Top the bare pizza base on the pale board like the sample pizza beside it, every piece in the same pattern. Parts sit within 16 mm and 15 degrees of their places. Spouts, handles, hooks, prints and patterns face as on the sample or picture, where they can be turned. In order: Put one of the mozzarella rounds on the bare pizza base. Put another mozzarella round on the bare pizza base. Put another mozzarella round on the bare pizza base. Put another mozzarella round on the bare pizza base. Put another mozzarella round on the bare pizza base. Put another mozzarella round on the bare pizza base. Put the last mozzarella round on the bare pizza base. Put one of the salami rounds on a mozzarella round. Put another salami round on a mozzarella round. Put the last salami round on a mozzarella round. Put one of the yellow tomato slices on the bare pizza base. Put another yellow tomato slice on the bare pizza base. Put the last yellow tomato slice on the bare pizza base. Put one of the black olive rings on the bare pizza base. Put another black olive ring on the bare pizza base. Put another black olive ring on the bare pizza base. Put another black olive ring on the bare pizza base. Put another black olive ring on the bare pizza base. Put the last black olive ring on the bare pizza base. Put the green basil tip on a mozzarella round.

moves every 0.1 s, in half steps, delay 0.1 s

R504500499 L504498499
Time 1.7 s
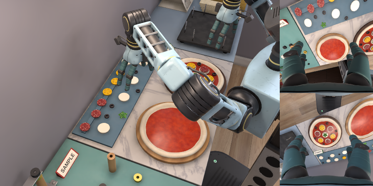C547 R583666480500600500435500424112t519434631i519566631m481566631r481434631e623647534 L499675434500600500565500576112t519566631i519434631m481434631r481566631e536631368

B500500503
B501498510
B501496521
R503498501 L503500501 B502495532
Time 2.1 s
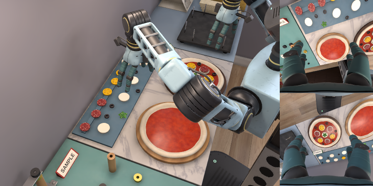C547 R582666479500600500436500423112t519434631i519566631m481566631r481434631e622647534 L499675431500600500564500577112t519566631i519434631m481434631r481566631e537631367

B502494543
B503492552
R502500499 B503490561
B504489568
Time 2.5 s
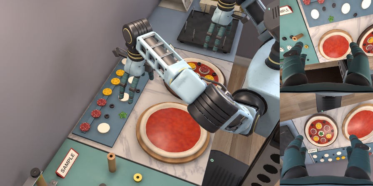C547 R577665476500600500447500415112t519434631i519566631m481566631r481434631e611647535 L500675418500600500553500585112t519566631i519434631m481434631r481566631e545631359

B505489574
B505488578
B505487582
B505487585
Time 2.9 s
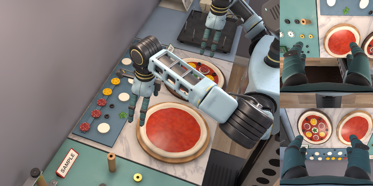C547 R569666468500600500466500406112t519434631i519566631m481566631r481434631e591647533 L506675395500600500534500594112t519566631i519434631m481434631r481566631e562631348

B506487585
B505487584
B505487581
B505488578
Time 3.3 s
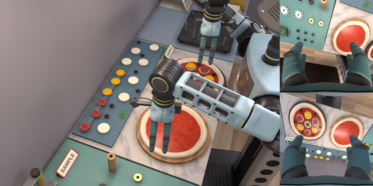C547 R562666458500600500490500401112t519434631i519566631m481566631r481434631e568647527 L519675372500600500510500599112t519566631i519434631m481434631r481566631e584631340

B505489573
B504490566
B503491558
B503492549
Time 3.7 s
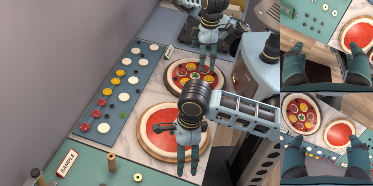C547 R558666448500600500510500400112t519434631i519566631m481566631r481434631e549647516 L533675356500600500490500600112t519566631i519434631m481434631r481566631e605631337

B502494540
B502495530
B501497519
hold
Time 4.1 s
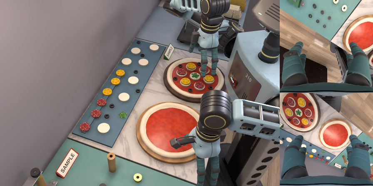C547 R557666443500600500520500402112t519434631i519566631m481566631r481434631e540647508 L542675348500600500480500598112t519566631i519434631m481434631r481566631e617631338

hold
hold
R503500501 B500500501
R508502499496504495500
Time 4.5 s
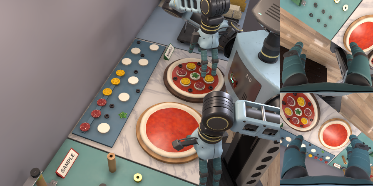C547 R557666443500600500521500402112t519434631i519566631m481566631r481434631e539647508 L543675348500600500479500598112t519566631i519434631m481434631r481566631e618631338

R517506493491508486500
R531510486485516473500
R545510477480526458500e488526516
R561506468477536442500e486534523
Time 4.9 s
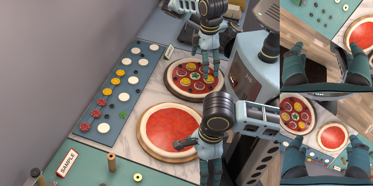C547 R560667441509599495516494401112t519434631i519566631m481566631r481434631e538648508 L543675347500600500479500598112t519566631i519434631m481434631r481566631e618631338

R574496462476546426500e484542530
R585478456477558409500e484552535
R586454454483568388500e484562541
R577426452493576368500e485570545
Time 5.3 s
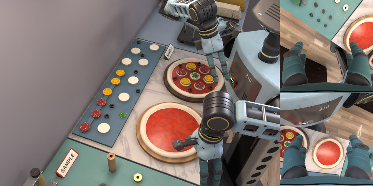C547 R573666434543587475484481403112t519434631i519566631m481566631r481434631e536654512 L543675347500600500479500598112t519566631i519434631m481434631r481566631e618631338

R556396451505582347500e489576550
R520370452519584330500
R470356453534582311500
R410358455545578292500
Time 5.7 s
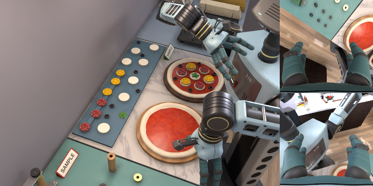C547 R582648424578534447439518423112t519434631i519566631m481566631r481434631e534664519 L543675348500600500479500598112t519566631i519434631m481434631r481566631e618631338

R349382460554568275500
R292428468558560261500
R250494480558550250500
R231574494554546243500
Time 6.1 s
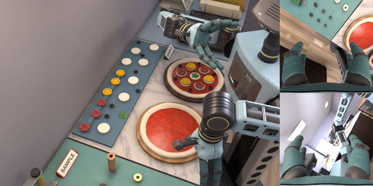C547 R558628417548467419492590458112t519434631i519566631m481566631r481434631e536678529 L543675348500600500479500598112t519566631i519434631m481434631r481566631e618631338

R238658515549546241500
R267728541541552249500e551562566
R306752571539566282500e547542554
R342730603543580333500e538516547
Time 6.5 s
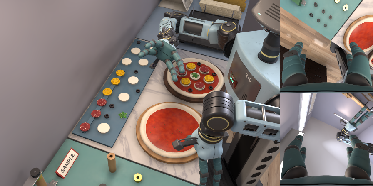C547 R514652419473477407588533466112t519434631i519566631m481566631r481434631e543690540 L543675348500600500479500598112t519566631i519434631m481434631r481566631e618631338

R377692628556582379500e528498535
R413660648563574408500e521484527
R449636655565564422500e518482524
R483616657566554431500e515482520
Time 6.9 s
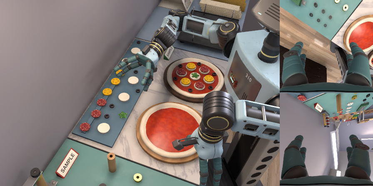C547 R493685440438534429572487432112t519434631i519566631m481566631r481434631e549692547 L543675348500600500479500598112t519566631i519434631m481434631r481566631e618631338

R510596650561546436500e511484513
R530578639557538442500e510486511
R540560624550530446500e507488508
R545544607544522454500e507490508
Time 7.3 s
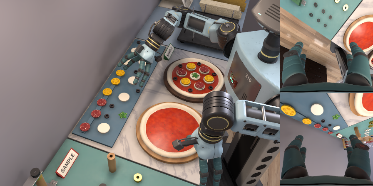C547 R494702464444573462548492413112t519434631i519566631m481566631r481434631e552689551 L543675348500600500479500598112t519566631i519434631m481434631r481566631e618631338

R543530589536516461500
R537520568528512470500
R528510548519508479500
R517506528513506487500
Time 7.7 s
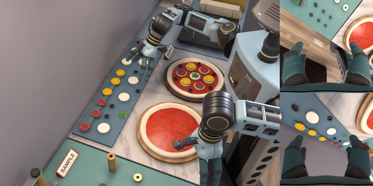C547 R501707479458589482539499408112t519434631i519566631m481566631r481434631e554687553 L543675348500600500479500598112t519566631i519434631m481434631r481566631e618631338

hold
hold
hold
hold
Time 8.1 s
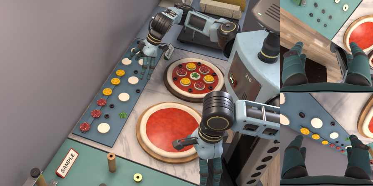C547 R503708481461591486537502407112t519434631i519566631m481566631r481434631e554687553 L543675348500600500479500598112t519566631i519434631m481434631r481566631e618631338

hold
R503498501
hold
R504498501
hold
R503498501
R503498501
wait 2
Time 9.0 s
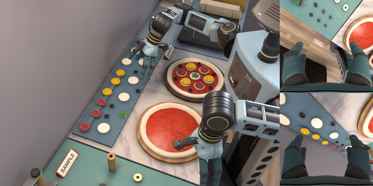C547 R503708481461591486537502407112t519434631i519566631m481566631r481434631e554687553 L543675348500600500479500598112t519566631i519434631m481434631r481566631e618631338

R499504503t500512500i500488500m500488500r500512500
R496512506
R489522510498498501500t500511500i500489500m500489500r500511500
R485532513t500510499i500490499m500490499r500510499
R480540517t500511500i500489500m500489500r500511500
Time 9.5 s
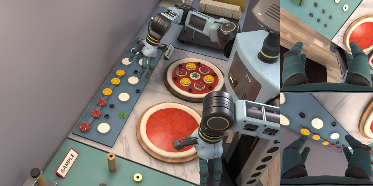C547 R502710482461591486538501407091t519447631i519554632m481554632r481446632e555687554 L543675348500600500479500598112t519566631i519434631m481434631r481566631e618631338

R477546520t500511500i500489500m500489500r500511500
R473550521t500511500i500489500m500489500r500511500
R475548521498498501500t500505500i500491500m500491500r500509500
R475540521t500505500i500496500m500496500r500504500
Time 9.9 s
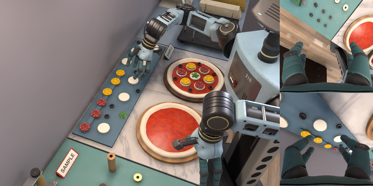C547 R498717485461591485538501408065t519460631i519541631m481541631r481458631e557688556 L543675348500600500479500598112t519566631i519434631m481434631r481566631e618631338

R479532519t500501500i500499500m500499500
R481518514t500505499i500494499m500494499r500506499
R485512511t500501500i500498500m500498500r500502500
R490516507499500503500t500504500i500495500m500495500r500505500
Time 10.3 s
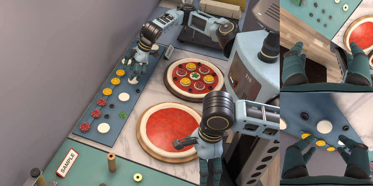C547 R494723488462591484539500408056t519464631i519537631m481537631r481463631e559689557 L543675348500600500479500598112t519566631i519434631m481434631r481566631e618631338

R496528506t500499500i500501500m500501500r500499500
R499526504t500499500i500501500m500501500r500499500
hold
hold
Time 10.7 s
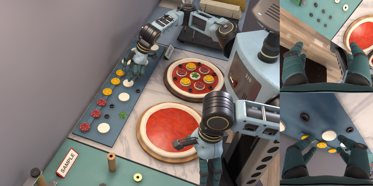C547 R493726489461590483539500408056t519464631i519536631m481536631r481464631e560690557 L543675348500600500479500598112t519566631i519434631m481434631r481566631e618631338

hold
hold
R497488497500508500500
R491480492500518500500
R483480487500530500500
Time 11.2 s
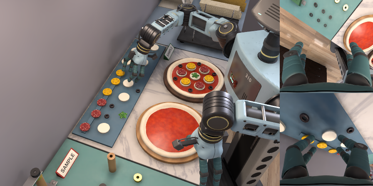C547 R492726489460590484537500407056t519464631i519536631m481536631r481464631e560690557 L543675348500600500479500598112t519566631i519434631m481434631r481566631e618631338

R477488482500538500500
R477494482500542500500
R481498485500542500500
R486504490500532500500
